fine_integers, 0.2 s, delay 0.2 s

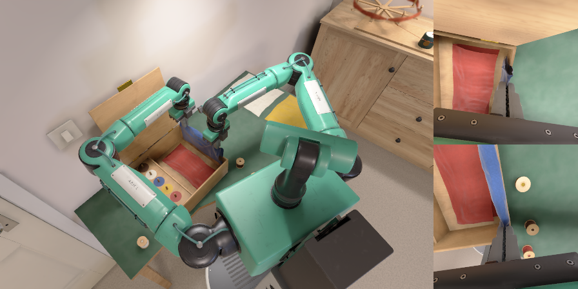R 432 -1 172, -1 0 -100, 35 -94 0, 2. L 607 66 169, 1 -1 -100, 35 -94 1, 2. Base. Camera -95 275 1019, 51 -27 -82, -49 -87 -2
43175,-85,17199,30903,5526,-129,219,60664,6561,16868,30846,5528,132,218,0,0,0

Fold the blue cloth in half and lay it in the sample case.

42942,597,15475,30590,5385,-44,0,60543,6983,14966,30606,5427,104,0,-3,-5,-3
